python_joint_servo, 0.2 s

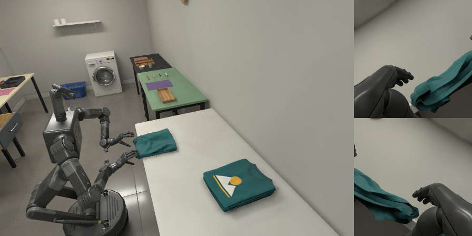R joints 32 47 -85 120 -77 -70 109, 432 -109 808, 88 19 -43, 42 9 90, 94, tips 15 -8 124, 21 102 126, 4 101 125, -13 101 122, -28 101 104. L joints 64 44 -122 120 -67 -92 118, 432 117 810, 88 -19 -42, -42 9 -91, 94, tips 15 8 124, 21 -101 126, 4 -101 125, -13 -101 122, -28 -100 105. Torso joints 222. Base. Camera 438 -1377 1817, 23 84 -50, 95 -30 -7
right.servo_j([0.565, 0.827, -1.476, 2.091, -1.343, -1.220, 1.902])
right.gripper.move(0.094)
right.move_thumb(0.015, -0.008, 0.124)
right.move_index(0.021, 0.102, 0.126)
right.move_middle(0.004, 0.101, 0.125)
right.move_ring(-0.013, 0.101, 0.122)
right.move_little(-0.028, 0.101, 0.104)
left.servo_j([1.110, 0.766, -2.130, 2.096, -1.168, -1.604, 2.062])
left.gripper.move(0.094)
left.move_thumb(0.015, 0.008, 0.124)
left.move_index(0.021, -0.101, 0.126)
left.move_middle(0.004, -0.101, 0.125)
left.move_ring(-0.013, -0.101, 0.122)
left.move_little(-0.028, -0.100, 0.105)
torso.move(0.222)
base.move(0.000, 0.000, 0.000)

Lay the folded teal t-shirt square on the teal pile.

right.servo_j([0.575, 0.801, -1.474, 2.017, -1.396, -1.222, 1.970])
right.move_thumb(0.015, -0.007, 0.124)
right.move_little(-0.028, 0.102, 0.104)
left.servo_j([1.066, 0.749, -2.076, 2.025, -1.206, -1.588, 2.087])
left.move_thumb(0.015, 0.008, 0.125)
left.move_middle(0.004, -0.102, 0.125)
left.move_little(-0.028, -0.101, 0.105)
torso.move(0.223)
